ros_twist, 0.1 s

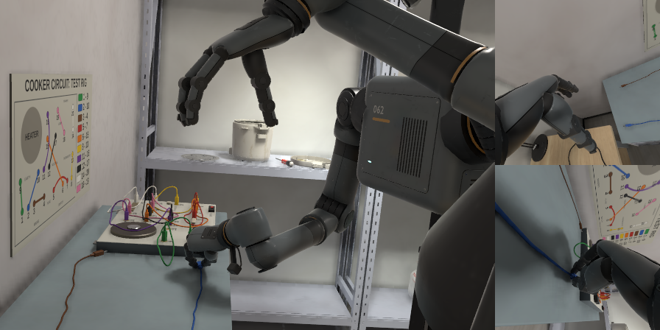R 424 -296 18, -20 -60 -78, 83 -53 19, 0, tips 13 39 122, 24 57 126, 6 44 66, -13 41 59. L 547 184 416, 0 0 -100, -100 0 0, 96, tips 17 13 122, 29 -106 123, 6 -107 125, -18 -107 121. Base. Camera 769 811 468, -37 -91 -17, -93 36 8

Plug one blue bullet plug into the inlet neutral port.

right_twist: {linear: {x: 0.001, y: -0.003, z: 0.019}, angular: {x: 0.00, y: 0.00, z: 0.00}}
right_gripper: {position: 0.000}
right_thumb: {thumb_x: 0.000, thumb_y: 0.000, thumb_z: 0.000}
right_index: {index_x: 0.000, index_y: 0.000, index_z: 0.000}
right_middle: {middle_x: 0.000, middle_y: 0.000, middle_z: 0.000}
right_ring: {ring_x: 0.000, ring_y: 0.000, ring_z: 0.000}
left_twist: {linear: {x: 0.000, y: 0.000, z: 0.000}, angular: {x: 0.00, y: 0.00, z: 0.00}}
left_gripper: {position: 0.096}
left_thumb: {thumb_x: 0.000, thumb_y: 0.000, thumb_z: 0.000}
left_index: {index_x: 0.000, index_y: 0.000, index_z: 0.000}
left_middle: {middle_x: 0.000, middle_y: 0.000, middle_z: 0.000}
left_ring: {ring_x: 0.000, ring_y: 0.000, ring_z: 0.000}
cmd_vel: {linear: {x: 0.000, y: 0.000}, angular: {z: 0.00}}
